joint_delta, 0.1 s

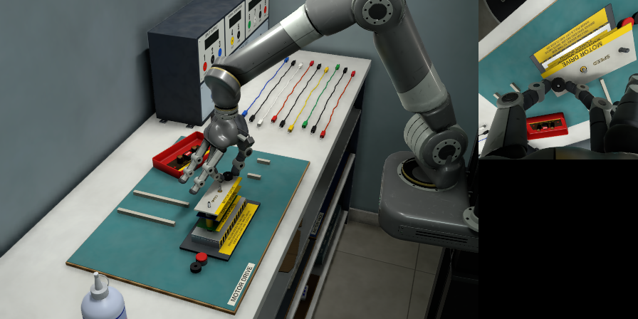R joints -24 23 -21 107 -6 60 -69, 569 57 151, 0 0 -100, 63 78 0, 25, tips 0 -25 176, 30 125 157, 0 23 179, -30 121 160. Torso joints 859. Base. Camera 207 1214 992, 23 -80 -55, -96 -27 -1

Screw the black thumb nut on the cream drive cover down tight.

R478505473499514503622482t500510496i500493506m500483493r500498502 B500500500
